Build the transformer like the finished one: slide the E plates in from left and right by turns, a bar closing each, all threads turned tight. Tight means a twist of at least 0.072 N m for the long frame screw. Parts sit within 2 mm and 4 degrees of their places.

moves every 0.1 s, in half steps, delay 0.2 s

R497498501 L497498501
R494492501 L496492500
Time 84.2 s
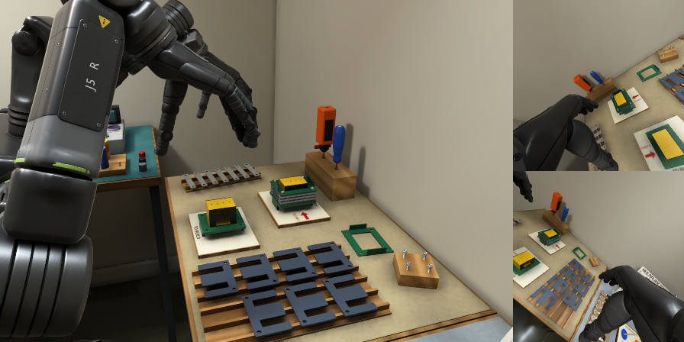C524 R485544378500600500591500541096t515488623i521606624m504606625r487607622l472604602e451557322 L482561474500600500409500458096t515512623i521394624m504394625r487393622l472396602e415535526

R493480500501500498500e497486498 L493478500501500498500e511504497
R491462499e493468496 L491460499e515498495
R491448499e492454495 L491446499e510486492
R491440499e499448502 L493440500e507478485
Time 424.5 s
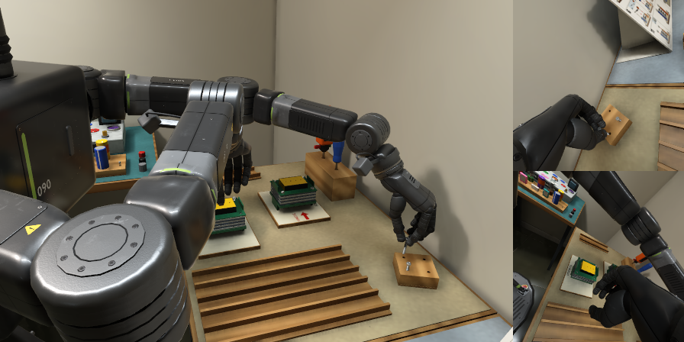C524 R486581410502600503500497600020t514530624i521564625m504564625r488565622l472567609e478547308 L577608417500600500412500547002t515461625i521445626m504444625r488450621l472448610e489553469

L389486534500536500500e456492612
L383488535500538500500e449496605
L381486536500538500500e448500595
L382488534499538502500e443500587
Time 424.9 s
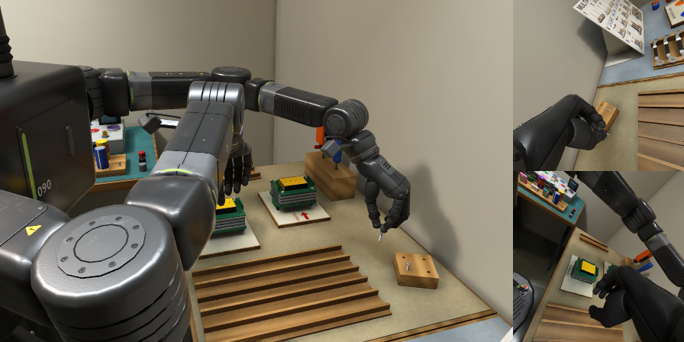C524 R486581410502600503500497600020t514530624i521564625m504564625r488565622l472567609e477547308 L562603421501600500420500561002t515461625i521445626m504444625r488450621l472448610e483550487

L382488534501540503500
L382486534501540503500
L382488534499538502500
L383488533499538502500
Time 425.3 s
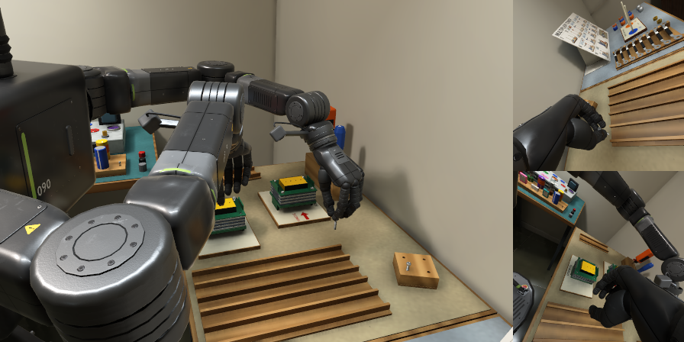C524 R486581410502600503500497600020t514530624i521564625m504564625r488565622l472567609e477547308 L540601429501600500438501579002t515461625i521445626m504444625r488450621l472448610e472550505

L383488533499540502500e433494557
L383488533502540501500
L384488534502538501500
L384486534501538503500
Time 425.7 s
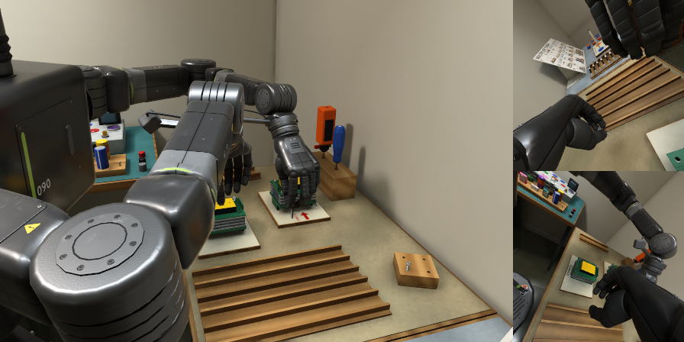C524 R486581410502600503500497600020t514530624i521564625m504564625r488565622l472567609e477547308 L517599435501600500461501592002t515461625i521445626m504444625r488450621l472448610e459550518

L402490528501532503500
L422490522499526502500
L453494511499516502500m500501500
L476496504
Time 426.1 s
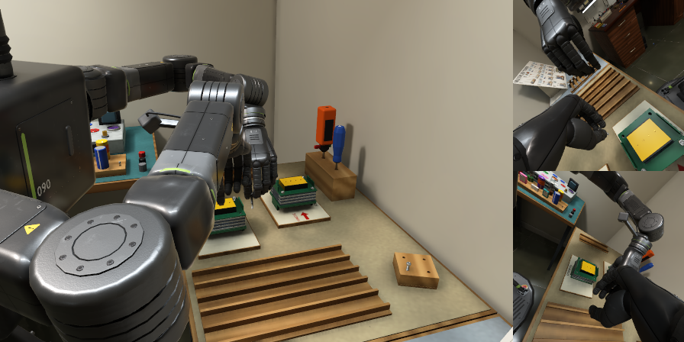C524 R486581410502600503500497600020t514530624i521564625m504564625r488565622l472567609e478547308 L496597442501600500484500599002t515461625i521445626m504444625r488450621l472448610e446549526

hold
hold
hold
L498498499
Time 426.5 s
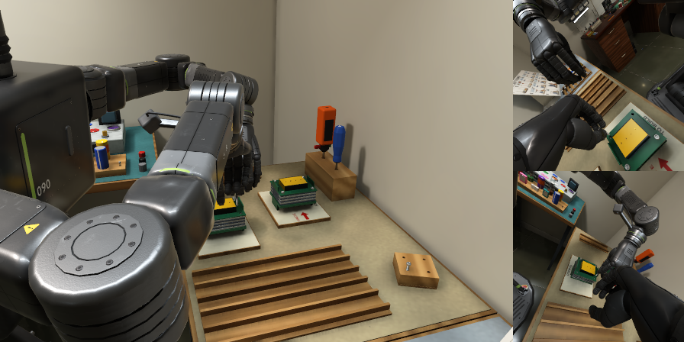C524 R486581410502600503500497600020t514530624i521564625m504564625r488565622l472567609e478547308 L489596444500600500491500600002t515461625i521445626m504444626r488450621l472448610e441549528

hold
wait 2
L502500501496498500500
L507502504490496501500
L508504505487496501500
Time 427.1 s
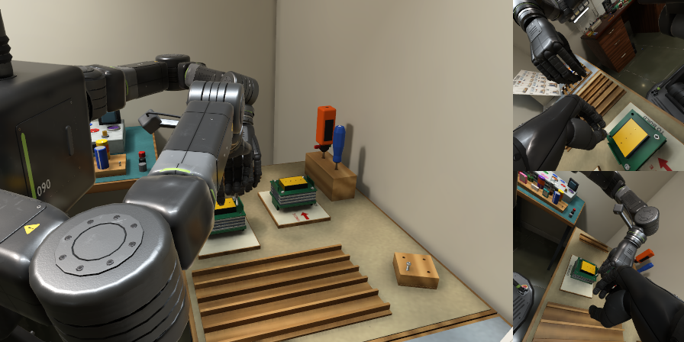C524 R486581410502600503500497600020t514530624i521564625m504564625r488565622l472567609e478547308 L489597444500600499491501600002t515461625i521445626m504444626r488450621l472448610e442549528

L507508504489496503500
L503512502
L500518500497498501500
L499514497
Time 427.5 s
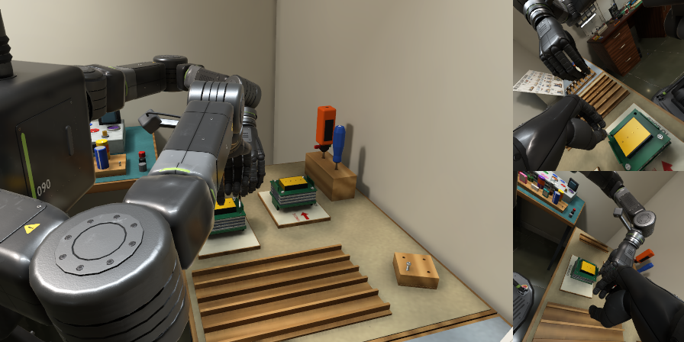C524 R486581410502600503500497600020t514530624i521564625m504564625r488565622l472567609e478547308 L491598445499600492488508599002t515461625i521445626m504444626r488450621l472448610e439550529

hold
hold
hold
hold
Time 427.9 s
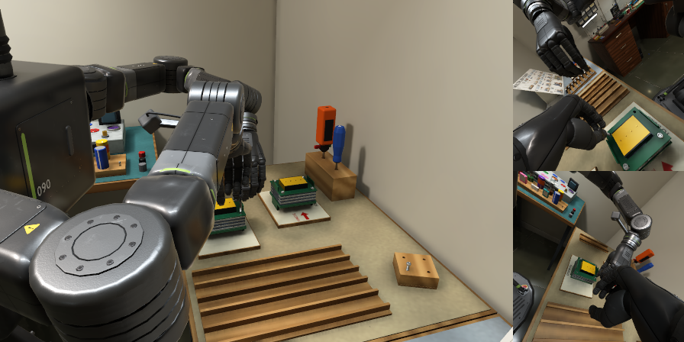C524 R486581410502600503500497600020t514530624i521564625m504564625r488565622l472567609e478547308 L491601445499600491487509599002t515461625i521445626m504444626r488450621l472448610e439551529

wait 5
L498500499498500499500
hold
L498500499
L498504496
L498510496
L498514499
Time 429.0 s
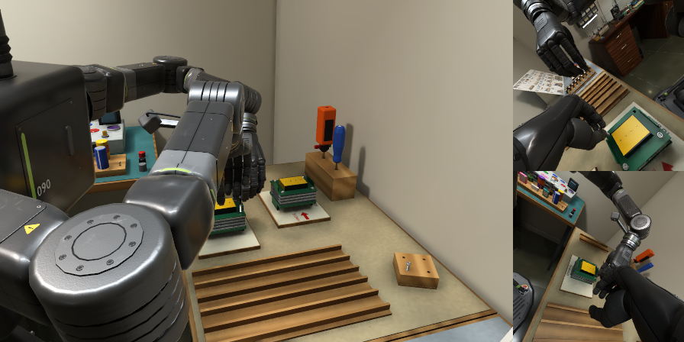C524 R486581410502600503500497600020t514530624i521564625m504564625r488565622l472567609e478547308 L491601445499600490487510599002t515461625i521445626m504444626r488450621l472448610e439551529

L498514499
L498508499
hold
hold
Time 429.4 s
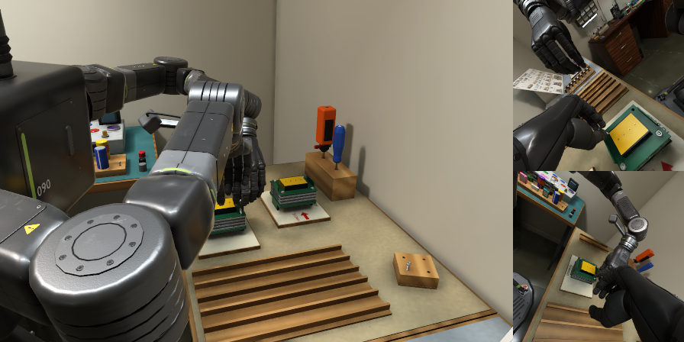C524 R486581410502600503500497600020t514530624i521564625m504564625r488565622l472567609e478547308 L491604445499600490487510599002t515461625i521445626m504444626r488450621l472448610e439552529

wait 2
L498504499
L498510499
L498514499
L499512497
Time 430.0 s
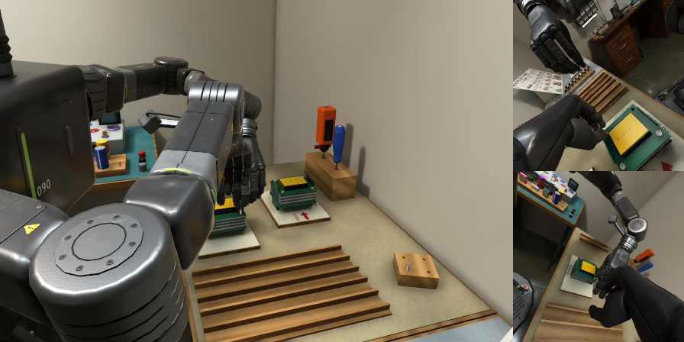C524 R486581410502600503500497600020t514530624i521564625m504564625r488565622l472567609e478547308 L491604445499600490487510599002t515461625i521445626m504444626r488450621l472448610e439552529

hold
hold
L497498498
hold
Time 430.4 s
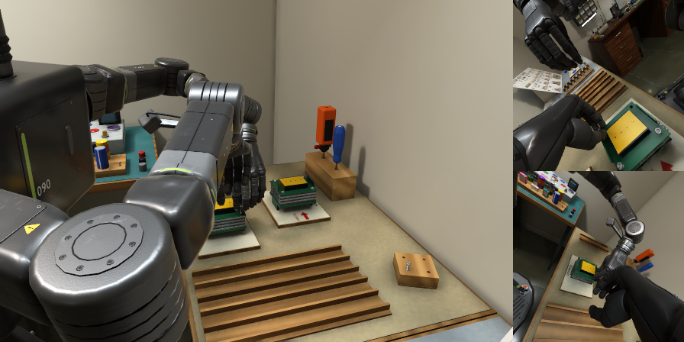C524 R486581410502600503500497600020t514530624i521564625m504564625r488565622l472567609e478547308 L492607445499600490487510599002t515461625i521445626m504444626r488450621l472448610e439553529

hold
hold
L498506499499500502500
L498512499
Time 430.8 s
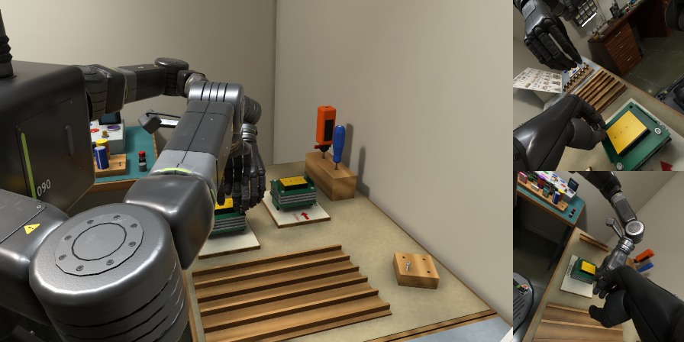C524 R486581410502600503500497600020t514530624i521564625m504564625r488565622l472567609e478547308 L491607445499600490487510599002t515461625i521445626m504444626r488450621l472448610e439553529

hold
hold
hold
hold
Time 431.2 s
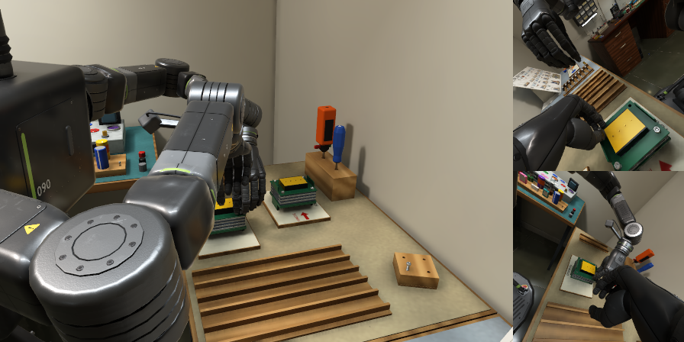C524 R486581410502600503500497600020t514530624i521564625m504564625r488565622l472567609e478547308 L491609445498599490487510599002t515461625i521445626m504444626r488450621l472448610e439553529

hold
Lt500499500
Lt499500500m500501500
Lt500501500i500499500m500499500r500499500l500499500
Lt500502500i500498500m500498500r500498500l500498500
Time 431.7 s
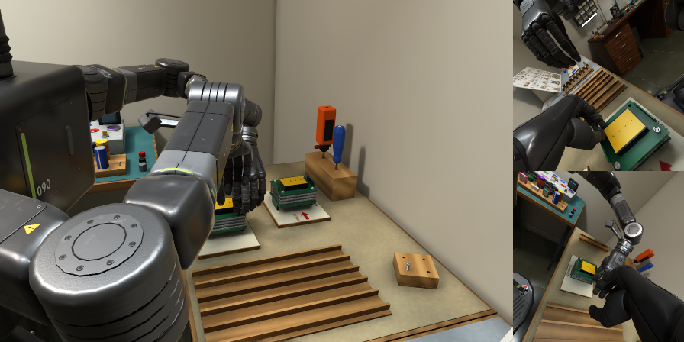C524 R486581410502600503500497600020t514530624i521564625m504564625r488565622l472567609e478547308 L491609445498599490487510599002t515461625i521445626m504444626r488450621l472448610e439553529

Lt500503500i500497500m500497500r500497500l500497500
Lt500504500i500496500m500497500r500496500l500496500
Lt500510500i500492500m500493500r500489500l500488500
Lt501511500r500489500l500491500
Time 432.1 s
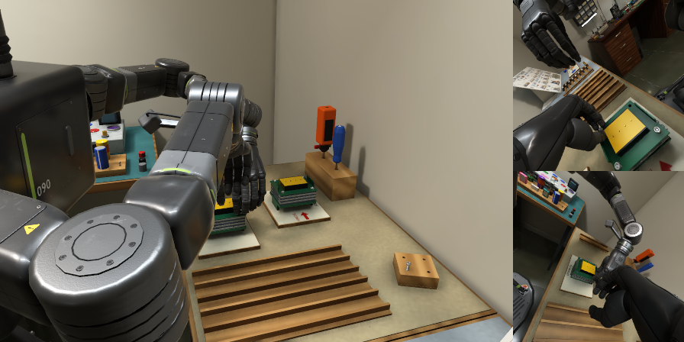C524 R486581410502600503500497600020t514530624i521564625m504564625r488565622l472567609e478547308 L491609445498599490487510599006t514463624i521443626m504441626r488448621l472446610e439553529

Lt501511500m500496500
L498500499r500496501l500496499
Lm500500499
Lt499504500r500499500
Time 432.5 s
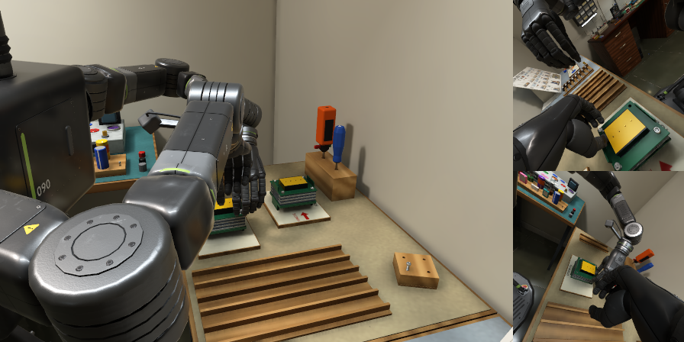C524 R486581410502600503500497600020t514530624i521564625m504564625r488565622l472567609e477547308 L491609445498599490487510599021t516472624i521436626m504435626r488436621l472436610e439553529

Lt499503501l500499500
hold
Lt499502501
Lt499502501
Lt499501501
L498498499t499500501i500502500m500502501r500502500l500502500
L498492499t500498499i500503499m500501500
L499484497t500489497i500507498m501503499r500501500
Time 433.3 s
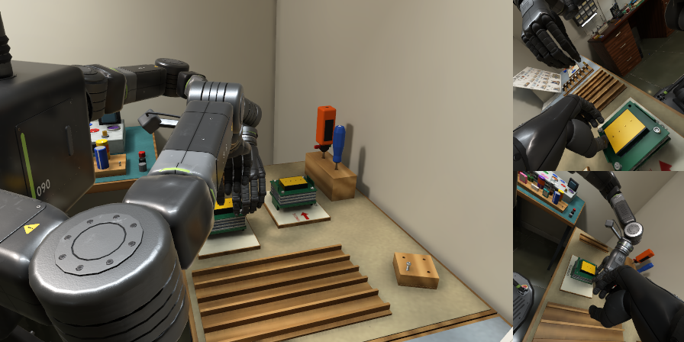C524 R486581410502600503500497600020t514530624i521564625m504564625r488565622l472567609e478547308 L491609445498599490487510599022t516472624i521436626m504435625r488435621l472433609e439553529

L507470493500498500500t500497500i499500500m500501500e509484496
L520460487502494501500i500498501e518484495
L548458476503484499500
L572462465503476499500t500502500
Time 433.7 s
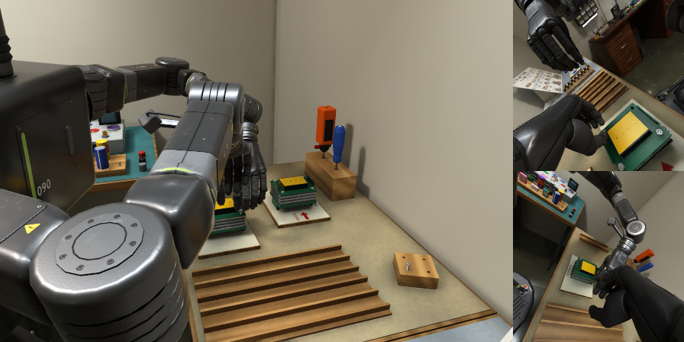C524 R486581410502600503500497600020t514530624i521564625m504564625r488565622l472567609e478547308 L492605444498599490487510599013t515466624i521439625m504437625r488437621l472435609e439552529

L591466456503470499500
L596470452504468500500
L599478451504466500500
L598484453503466499500e571488448
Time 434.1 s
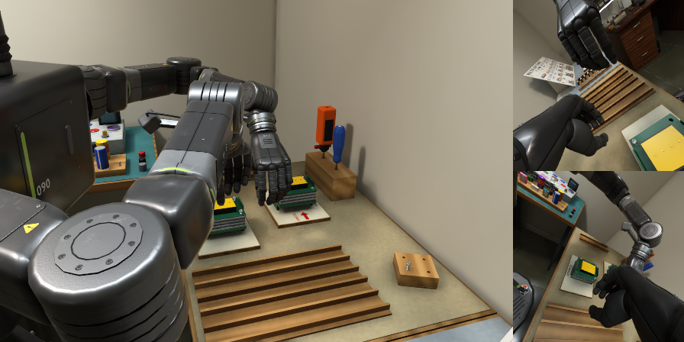C524 R486581410502600503500497600020t514530624i521564625m504564625r488565622l472567609e477547308 L507598438499600492471508595017t515469624i521437626m504437626r488437621l472435609e449551524

L598490453503466499500e569486442
L601494452504466498500e568488437
L602500451504466500500e568492429
L602500451504466500500e564492424
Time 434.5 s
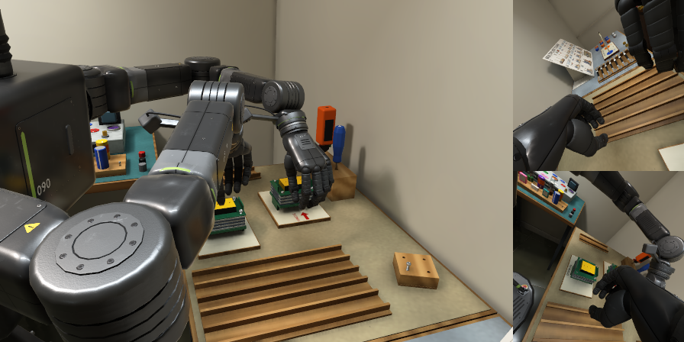C524 R486581410502600503500497600020t514530624i521564625m504564625r488565622l472567609e477547308 L527596429500600494450505586017t515469624i521437626m504437626r488437621l472435609e464549513

L601504452504466500500e560492420
L601508452504466498500e558496411
L597520455503466499500e550502409
L594532455503466499500
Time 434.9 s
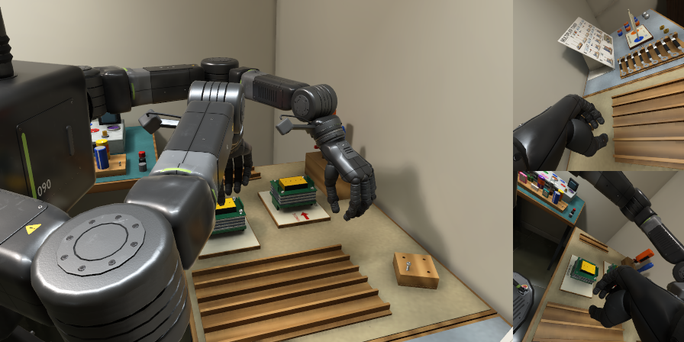C524 R486581410502600503500497600020t514530624i521564625m504564625r488565622l472567609e478547308 L547596419500600497431502573017t515469624i521437626m504437626r488437621l472435609e477547499

L590546458504468500500
L587554460504472500500
L572548467503476499500
L554536475501482498500
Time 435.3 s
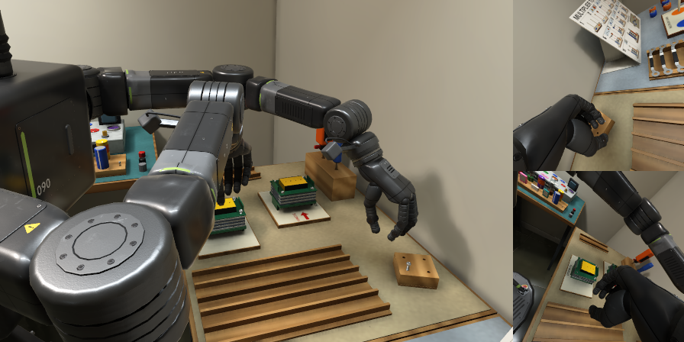C524 R486581410502600503500497600020t514530624i521564625m504564625r488565622l472567609e477546308 L566603411500600499417500556017t515469624i521437626m504437626r488437621l472435609e486548479

L530522486501488498500
L512510496
L502502501
hold
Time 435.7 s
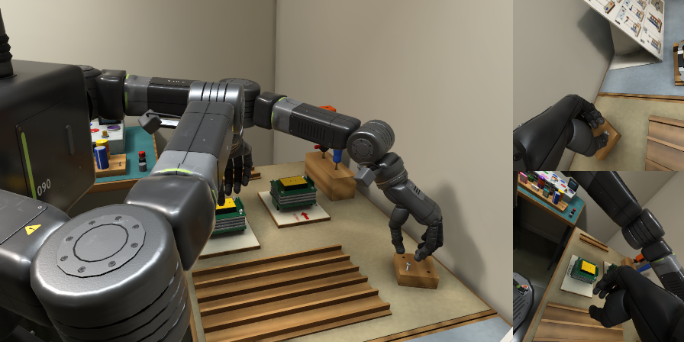C524 R486581409502600503500497600020t514530624i521564625m504564625r488565622l472567609e477546308 L576610406499600500412500547017t515469624i521437626m504437626r488437621l472435609e490553462

hold
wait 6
L499498502
hold
L497498501
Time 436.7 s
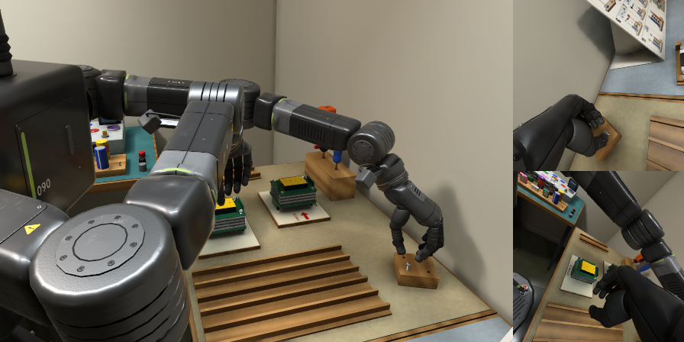C524 R486581409502600503500497600020t514530624i521564625m504564625r488565622l472567609e477547308 L576610406500600500412500547017t515469624i521437626m504437626r488437621l472435609e490553462

hold
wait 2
L497516501
L496532502500498500500
L494536501
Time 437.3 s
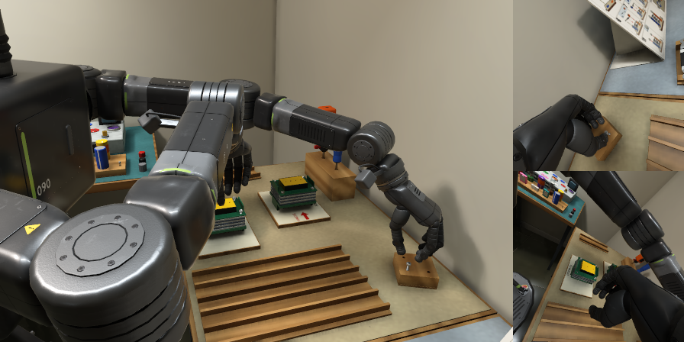C524 R486581409502600503500497600020t514530624i521564625m504564625r488565622l472567609e477547308 L576610407500600500412500547017t515469624i521437626m504437626r488437621l472435609e490553462

L497522501
hold
hold
hold
